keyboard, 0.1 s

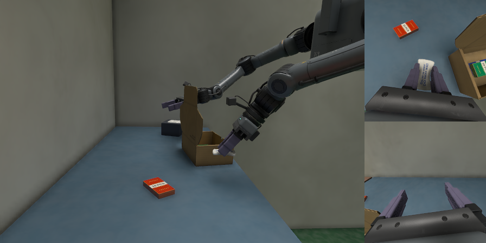R -72 143 1172, -90 25 -37, -38 0 92, 94. L 137 218 708, -61 79 9, 15 0 99, 30. Base. Camera 325, 0 18 98, 100 -3 0

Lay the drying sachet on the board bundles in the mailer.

L> d16 r13 s2 e5 x1
